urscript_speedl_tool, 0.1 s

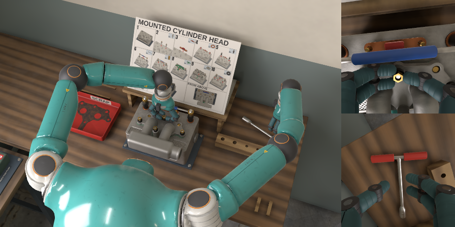R 400 1434 947, 0 100 -1, -69 -1 -73, 26, tips 0 -22 146, 12 20 147, -12 21 146. L -51 1384 957, 0 100 0, 87 0 -49, 9, tips 0 15 130, 12 -11 129, -12 -12 131. Base. Camera 1531, -2 82 58, 100 2 0

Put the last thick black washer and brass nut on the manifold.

speedl(in_tool([0.000, 0.000, 0.000, 0.00, 0.00, 0.00]), a=5) # right
rq_move(202) # right
set_thumb([0.000, 0.000, 0.000]) # right
set_index([0.000, 0.000, 0.000]) # right
set_middle([0.000, 0.000, 0.000]) # right
speedl(in_tool([0.005, 0.000, 0.011, 0.00, 0.00, 0.00]), a=5) # left
rq_move(255) # left
set_thumb([0.000, 0.000, 0.000]) # left
set_index([0.000, 0.000, 0.000]) # left
set_middle([0.000, 0.000, 0.000]) # left
set_base([0.000, 0.000, 0.00])
